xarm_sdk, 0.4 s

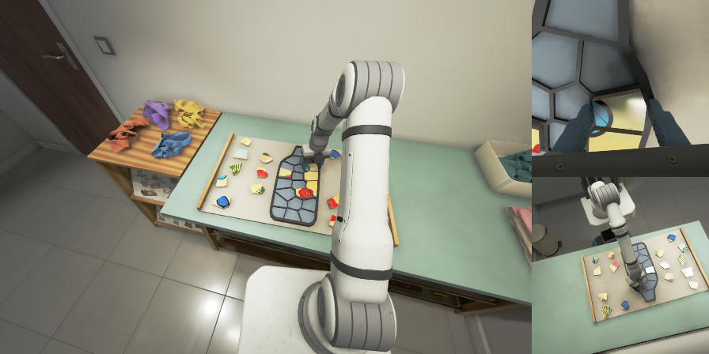R 627 7 37, 0 1 -100, 18 -98 0, 61. Base. Camera -1 157 739, 62 5 -79, 9 -100 0
arm.set_servo_cartesian([627.0, 6.5, 36.8, -179.7, -0.3, 10.3])
arm.set_gripper_position(469)
base.move(0.0, 0.0, 0.0)

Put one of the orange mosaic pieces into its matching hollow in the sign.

arm.set_servo_cartesian([630.7, -5.6, 64.9, -179.7, 0.2, 6.8])
arm.set_gripper_position(530)
